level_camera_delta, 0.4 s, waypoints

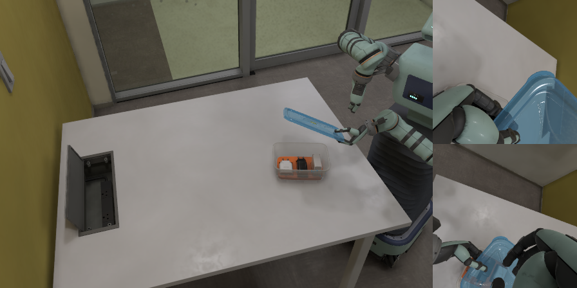R 447 913 1127, 9 85 52, -38 52 -77, 10, tips 15 23 90, 15 56 92, 5 37 62. L 410 1065 1138, -95 -22 23, 30 -83 47, 0, tips 13 -33 103, 18 -44 105, 4 -43 105. Base. Camera 1316, -4 69 72, 100 5 0

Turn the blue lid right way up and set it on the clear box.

R500500500t500500500i500500500m500500500 L517612554538486461500t502466479i498525485m501515490 B500500500
